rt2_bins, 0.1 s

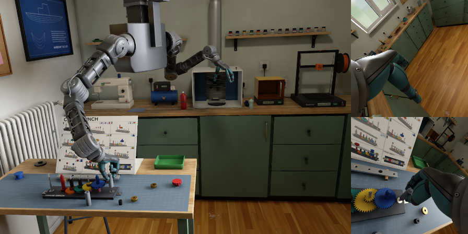R 268 -570 89, -6 5 -100, -1 100 5, 12, tips 15 35 123, 24 63 125, 7 61 124, -10 42 56. L 303 439 354, 0 0 -100, -100 0 0, 96, tips 15 12 123, 21 -106 124, 4 -106 125, -13 -107 122. Base. Camera 1159 -1285 660, -57 77 -28, 81 58 -5

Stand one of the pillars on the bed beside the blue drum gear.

0 128 129 124 128 128 128 255 128 128 128 128 128 128 128 128 128 128 128 128 128 128 128 128 128 128 0 128 128 128 128 128 128 128 128 128 128 128 128 128 128 128
